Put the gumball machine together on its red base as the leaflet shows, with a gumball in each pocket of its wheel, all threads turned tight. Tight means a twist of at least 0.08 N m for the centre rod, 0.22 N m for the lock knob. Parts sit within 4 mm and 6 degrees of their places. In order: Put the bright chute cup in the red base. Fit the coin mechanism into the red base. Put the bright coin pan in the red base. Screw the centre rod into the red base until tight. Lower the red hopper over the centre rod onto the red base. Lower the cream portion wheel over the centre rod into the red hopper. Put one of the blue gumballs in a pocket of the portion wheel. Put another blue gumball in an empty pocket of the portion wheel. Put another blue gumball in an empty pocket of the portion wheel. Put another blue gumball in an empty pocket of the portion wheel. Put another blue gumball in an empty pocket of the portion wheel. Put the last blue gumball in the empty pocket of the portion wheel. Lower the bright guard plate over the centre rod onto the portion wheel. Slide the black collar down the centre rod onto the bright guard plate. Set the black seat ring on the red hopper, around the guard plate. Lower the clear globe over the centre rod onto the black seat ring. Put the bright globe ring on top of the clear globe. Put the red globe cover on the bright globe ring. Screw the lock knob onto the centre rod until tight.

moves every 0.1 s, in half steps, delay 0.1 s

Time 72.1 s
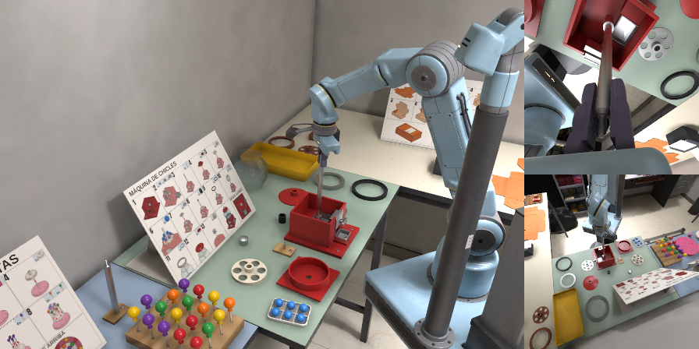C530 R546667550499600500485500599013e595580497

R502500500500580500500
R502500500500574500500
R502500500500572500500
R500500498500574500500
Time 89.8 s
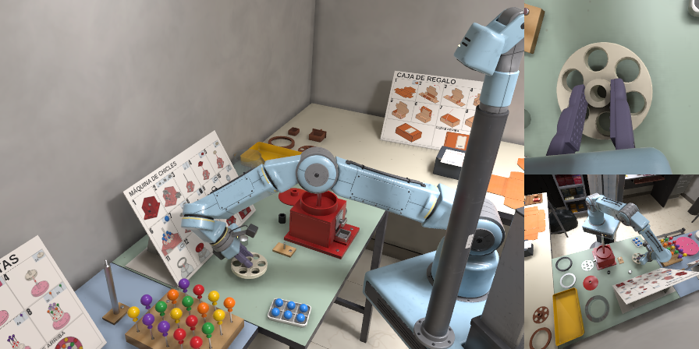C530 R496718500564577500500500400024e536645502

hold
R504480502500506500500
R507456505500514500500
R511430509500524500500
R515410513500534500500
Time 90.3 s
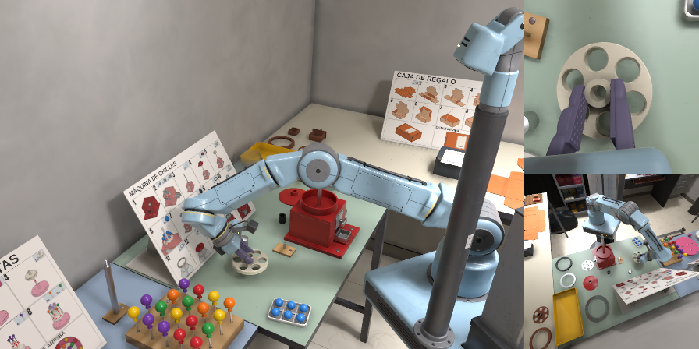C530 R496713500564577497495500400024e538642503

R517394515500540500500
R520386516500542498500
R519384514498542498500
R517384515498542500500e549434528
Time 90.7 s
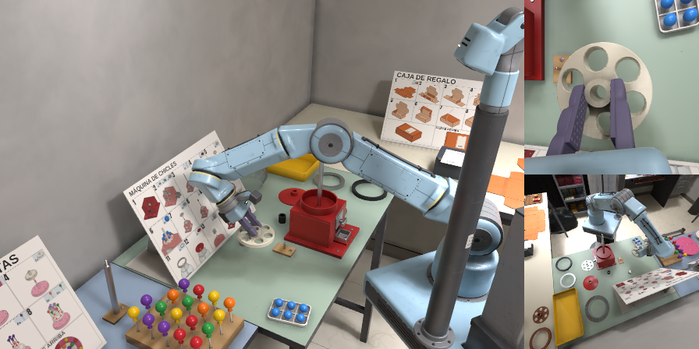C530 R500691503561577479467500406024e546626509

R518382517500544500500e552436526
R520386520500542498500
R526390526500542498500
R533394533500542500500
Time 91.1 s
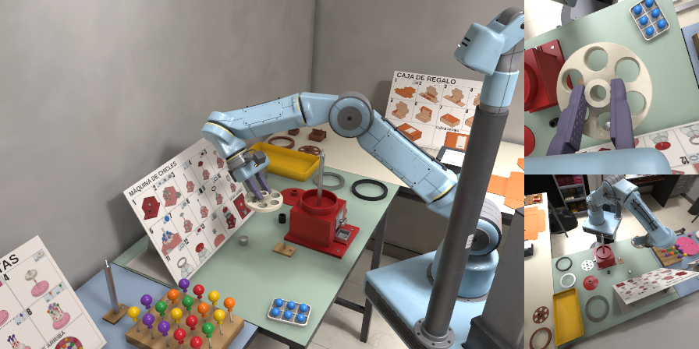C530 R504665507551577460438500421024e557612514

R546408546500542500500
R557428559500542500500
R569458572500542500500
R575484580500542500500
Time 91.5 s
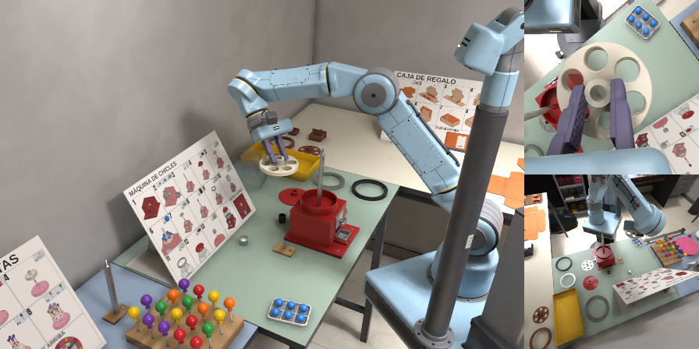C530 R514645517535577446416500446024e573598518

R576500584500542498500
R578508584500542498500
R573516578500540500500
R564518571500536500500
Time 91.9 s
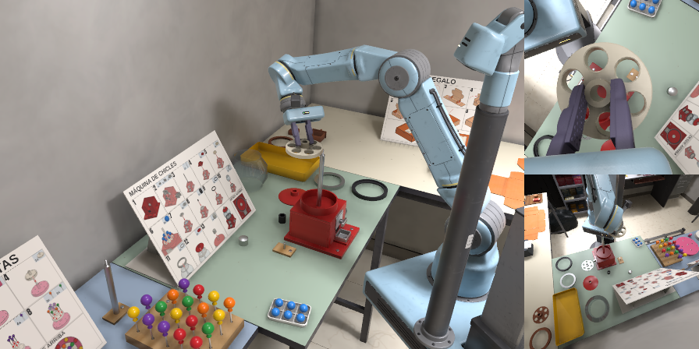C530 R531644535516576437403500475024e588590521

R549516554500528500500
R533512537500518500500
R518506519
R505502508502502500500
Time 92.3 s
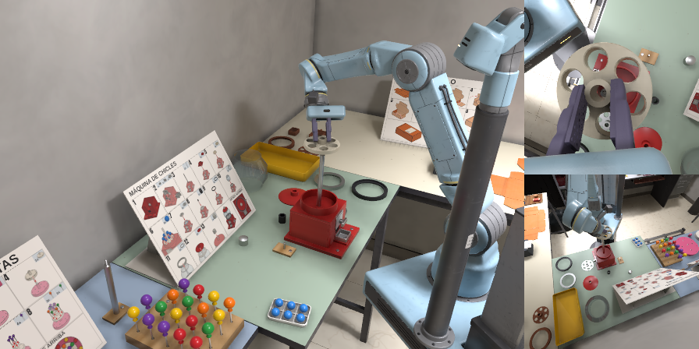C530 R542648547502576435400500497024e595587523

hold
hold
R500510498
R498522498498500498500
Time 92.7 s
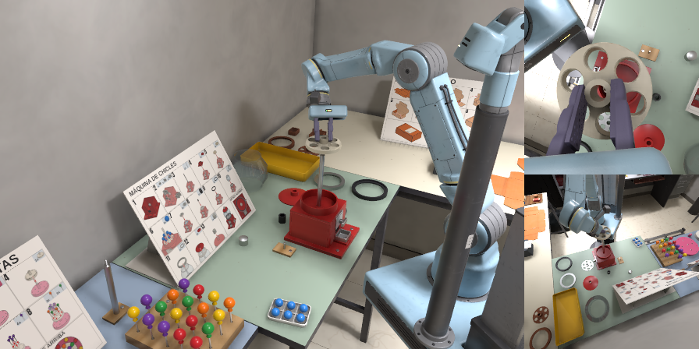C530 R543648548501577436400500498024e595587523

R498528500
R500530500500500500500
R502530498
R500534500
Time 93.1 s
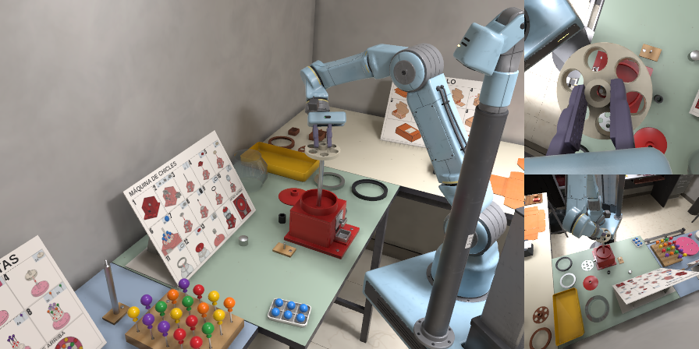C530 R543653548501576435400500498024e594588524

R498544502
R500556500
R500570500e475518508
R502584500
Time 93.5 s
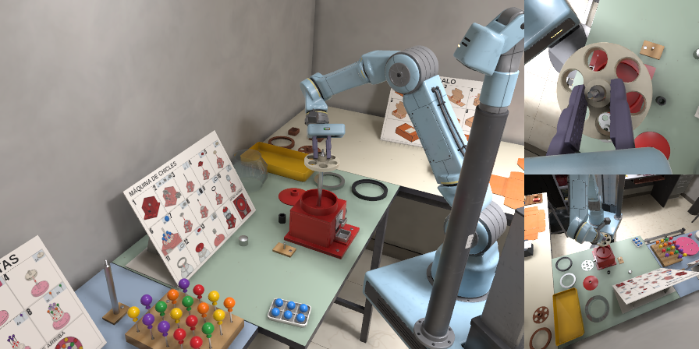C530 R543663548501576435400500498024e591590526

R500588500
R500586500
R500582500
R500574500
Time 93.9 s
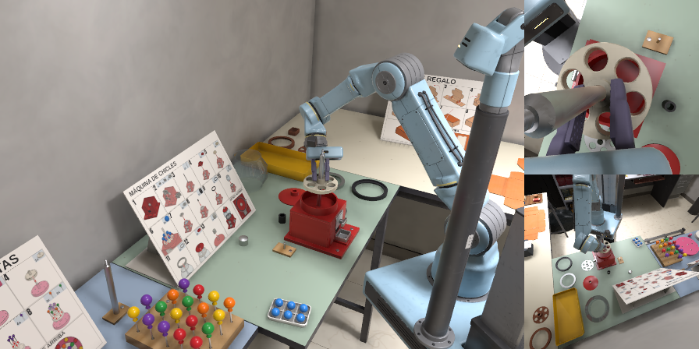C530 R543682548501576435400500498024e584597530

R500552500
R500536500
R500526500
R500520500
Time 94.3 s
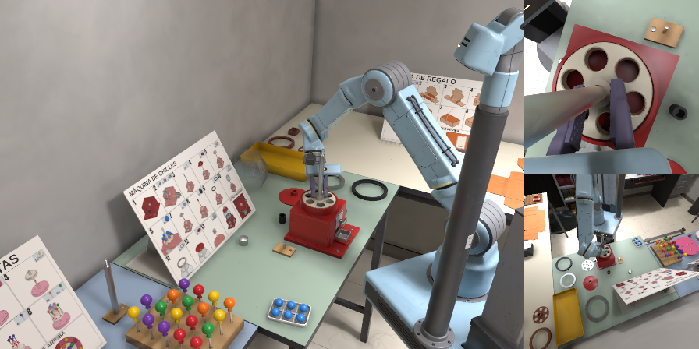C530 R543695548501576435400500498024e580602534

R500510500
hold
R500500500
hold
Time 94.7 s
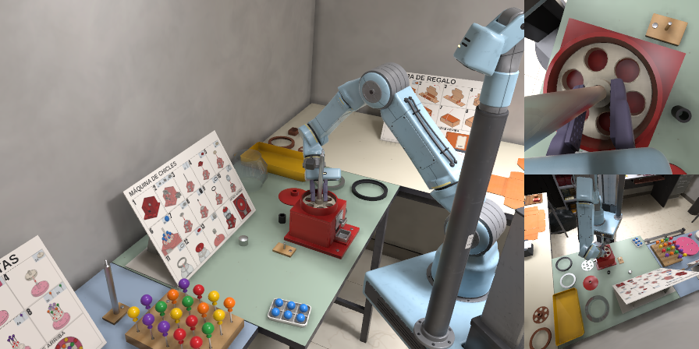C530 R543698548501576435400500498024e579603535

R500500500500500500510
R500500500500500500509
hold
hold
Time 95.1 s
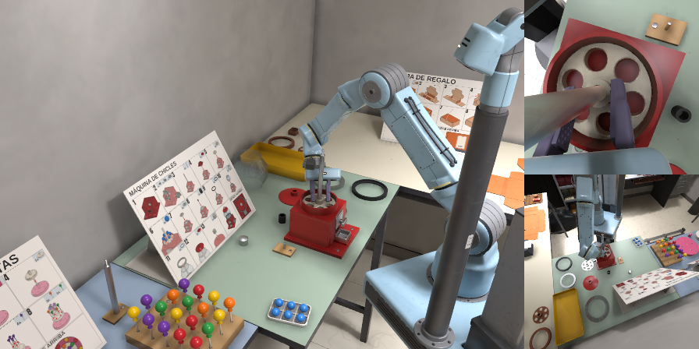C530 R543698548501576435400500498033e579603535

hold
R498500500
hold
R498500498
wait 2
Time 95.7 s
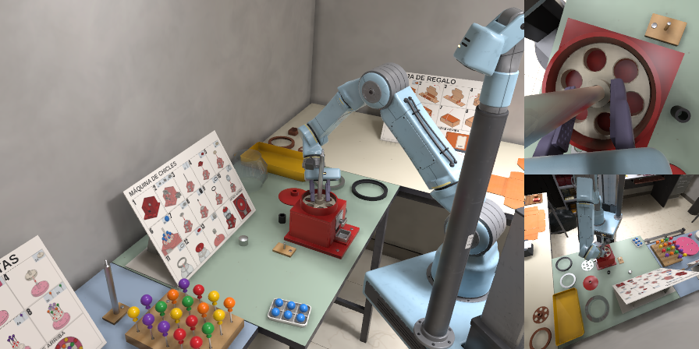C530 R542698548501576435400500498033e579603535

hold
R499486512
R496470524500500500494
R483462536502500500500
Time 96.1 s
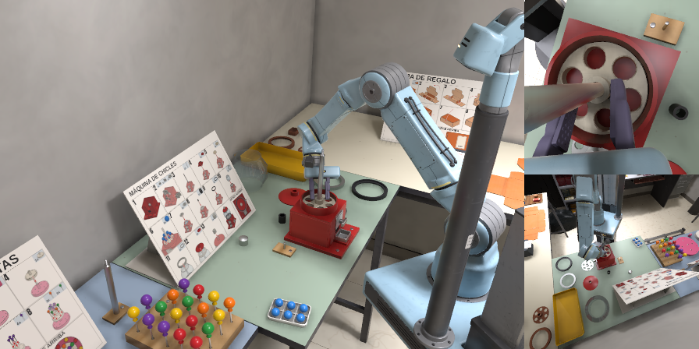C530 R542696549501576435400500498033e579603535

R463462537506496499500
R428478524510492501500
R398498501516490501500
R393514467518488500500
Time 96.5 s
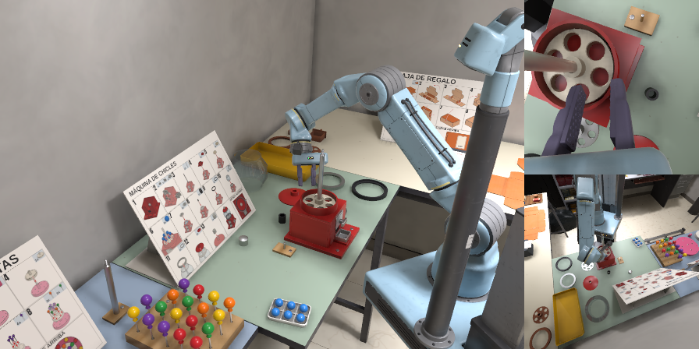C530 R530689555503580440400500494027e577605536

R408522438518486502500
R440528411518486504500
R470530392520488504500e477472416
R498530386520488504500
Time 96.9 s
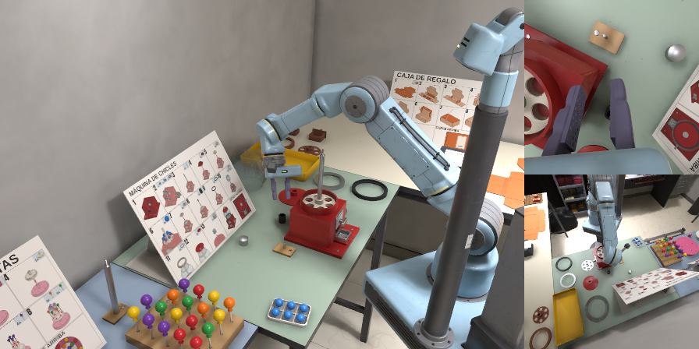C530 R513695540508587452401500484027e566609526

R512530385518486504500
R518530388518486504500
R518528386519488506500
R518528386519488506500
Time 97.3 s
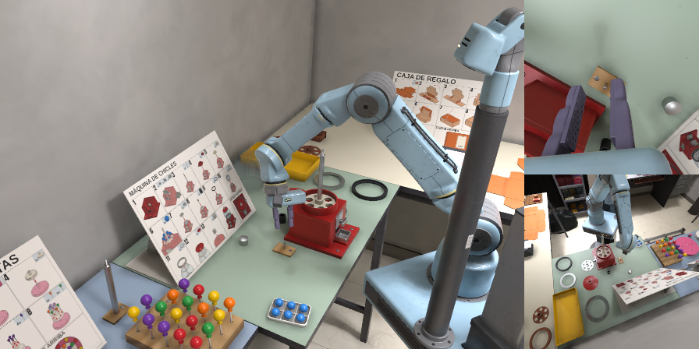C530 R516701515509594466403500474027e566601508

R518528388518486504500
R518528386518486504500
R518528386517488507500
R518528386517486509500
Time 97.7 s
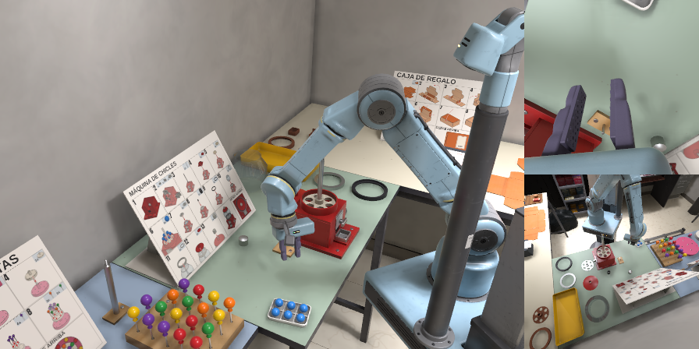C530 R520708489507598481406500465027e567596490

R516528388517486509500
R517526392517488507500
R516524402515490507500
R511520425510492505500
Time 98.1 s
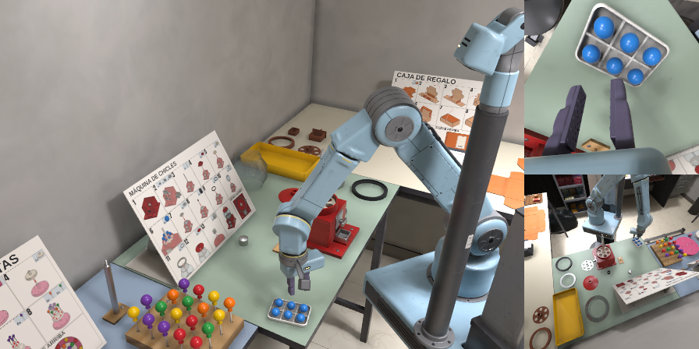C530 R524714465503600494410499456027e568596471

R507514447508494503500
R502506474
hold
hold
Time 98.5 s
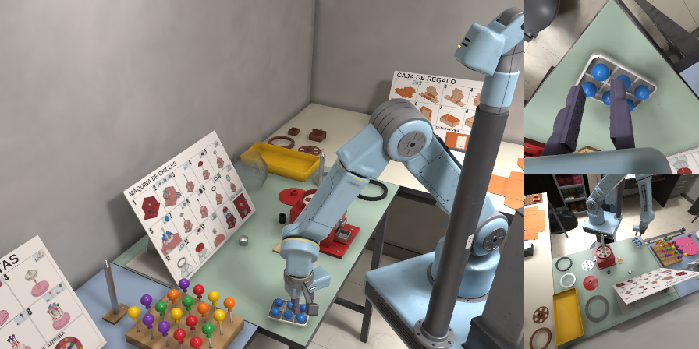C530 R525717455500600499412500453027e570598459

hold
R502512504500498500500
R503524508
R501532506
